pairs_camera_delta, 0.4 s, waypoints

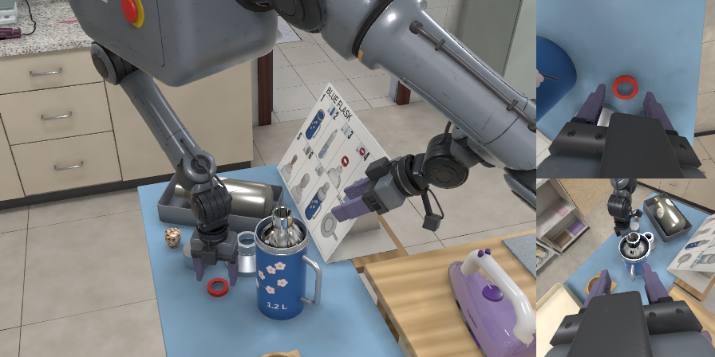R 143 44 1088, -68 35 65, 43 -53 73, 56. L -117 222 1372, 1 81 59, -98 -12 17, 68. Base. Camera 1030, -1 -81 -59

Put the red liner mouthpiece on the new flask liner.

R: position x=+1 y=+67 z=+16 rotation rx=-3.7 ry=+11.9 rz=+0.5 | L: position x=+0 y=+0 z=+0 rotation rx=+0.1 ry=+0.0 rz=+0.0 | base forward=+0 left=+0 turn_left=+0.0
